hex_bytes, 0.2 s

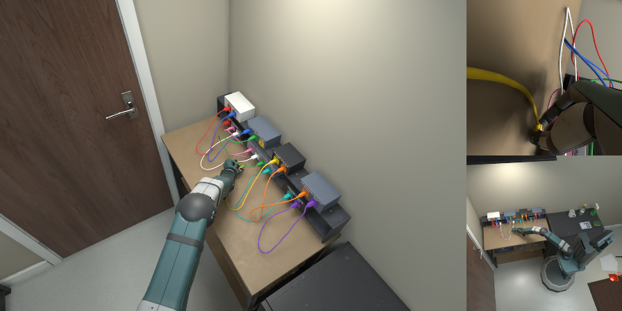R 63 965 746, 69 57 44, -54 0 84, 0, tips 15 39 124, 16 60 125, 7 44 67. Base. Camera 977, 2 76 65, 100 -3 0

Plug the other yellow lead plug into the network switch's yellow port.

83D7E17387E1806808FFF80080A7F28067EA7F1800800800800800800
